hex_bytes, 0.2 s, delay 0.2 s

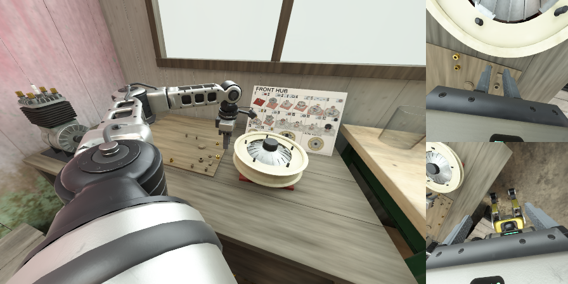R 246 -38 85, 0 100 0, 51 0 -86, 110. L 56 337 479, 0 100 3, -25 3 -97, 25. Base. Head 60 35. Camera 450, 0 57 82, 100 0 0

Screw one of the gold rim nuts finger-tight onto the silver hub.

8008008008008008000007727C98E07FC805831C6A800800800800800
